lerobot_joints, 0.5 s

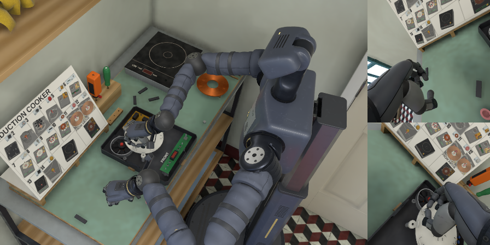R joints 66 10 -89 96 28 -88 88, 520 58 923, 2 -1 -100, 100 -2 2, 0, tips 17 34 107, 19 53 108, 6 44 67, -10 41 60, -21 40 54. L joints 58 73 -73 122 43 -63 62, 491 312 963, 0 0 -100, -100 -7 0, 14, tips 18 -26 107, 17 -67 108, 6 -44 74, -10 -40 66, -21 -39 59. Torso joints 756. Base. Camera 209 910 2253, 9 -61 -79, -96 -25 8
{"right_j1.pos": 66.5, "right_j2.pos": 9.9, "right_j3.pos": -88.7, "right_j4.pos": 96.1, "right_j5.pos": 28.5, "right_j6.pos": -88.2, "right_j7.pos": 87.8, "right_grip.pos": 0, "right_thumb_x.pos": 17.4, "right_thumb_y.pos": 34.3, "right_thumb_z.pos": 106.7, "right_index_x.pos": 18.9, "right_index_y.pos": 53.0, "right_index_z.pos": 108.1, "right_middle_x.pos": 6.5, "right_middle_y.pos": 44.2, "right_middle_z.pos": 67.4, "right_ring_x.pos": -9.9, "right_ring_y.pos": 41.3, "right_ring_z.pos": 59.6, "right_little_x.pos": -21.3, "right_little_y.pos": 40.4, "right_little_z.pos": 54.1, "left_j1.pos": 57.8, "left_j2.pos": 73.4, "left_j3.pos": -73.0, "left_j4.pos": 122.3, "left_j5.pos": 42.6, "left_j6.pos": -62.6, "left_j7.pos": 62.2, "left_grip.pos": 14, "left_thumb_x.pos": 17.6, "left_thumb_y.pos": -26.5, "left_thumb_z.pos": 106.5, "left_index_x.pos": 17.4, "left_index_y.pos": -67.2, "left_index_z.pos": 108.1, "left_middle_x.pos": 6.1, "left_middle_y.pos": -43.5, "left_middle_z.pos": 73.9, "left_ring_x.pos": -9.7, "left_ring_y.pos": -40.0, "left_ring_z.pos": 66.4, "left_little_x.pos": -21.4, "left_little_y.pos": -38.9, "left_little_z.pos": 59.5, "t1.pos": 756.0, "forward.pos": 0.0, "left.pos": 0.0, "turn_left.pos": 0.0}

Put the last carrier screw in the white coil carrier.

{"right_j1.pos": 64.7, "right_j2.pos": 9.8, "right_j3.pos": -90.2, "right_j4.pos": 96.3, "right_j5.pos": 26.8, "right_j6.pos": -84.9, "right_j7.pos": 86.4, "right_grip.pos": 0, "right_thumb_x.pos": 17.4, "right_thumb_y.pos": 36.4, "right_thumb_z.pos": 105.6, "right_index_x.pos": 20.1, "right_index_y.pos": 50.0, "right_index_z.pos": 106.2, "right_middle_x.pos": 6.4, "right_middle_y.pos": 44.3, "right_middle_z.pos": 67.7, "right_ring_x.pos": -10.0, "right_ring_y.pos": 41.3, "right_ring_z.pos": 59.5, "right_little_x.pos": -20.9, "right_little_y.pos": 40.4, "right_little_z.pos": 54.3, "left_j1.pos": 57.8, "left_j2.pos": 73.4, "left_j3.pos": -73.0, "left_j4.pos": 122.3, "left_j5.pos": 42.6, "left_j6.pos": -62.6, "left_j7.pos": 62.3, "left_grip.pos": 15, "left_thumb_x.pos": 17.5, "left_thumb_y.pos": -26.0, "left_thumb_z.pos": 106.7, "left_index_x.pos": 17.8, "left_index_y.pos": -67.2, "left_index_z.pos": 108.1, "left_middle_x.pos": 6.1, "left_middle_y.pos": -43.6, "left_middle_z.pos": 74.0, "left_ring_x.pos": -9.8, "left_ring_y.pos": -40.0, "left_ring_z.pos": 66.4, "left_little_x.pos": -21.2, "left_little_y.pos": -38.8, "left_little_z.pos": 59.5, "t1.pos": 756.0, "forward.pos": 0.0, "left.pos": 0.0, "turn_left.pos": 0.0}
